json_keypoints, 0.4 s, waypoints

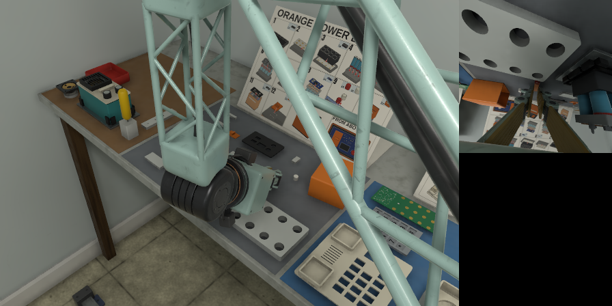R 645 -440 26, 17 -80 -57, 98 21 0, 11. Camera 261 115 643, 52 -57 -64, -73 -69 1
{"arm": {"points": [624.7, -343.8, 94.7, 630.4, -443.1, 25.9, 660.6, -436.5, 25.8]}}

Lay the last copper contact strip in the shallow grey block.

{"arm": {"points": [625.7, -345.8, 105.7, 632.5, -443.5, 35.0, 660.6, -437.3, 34.9]}}
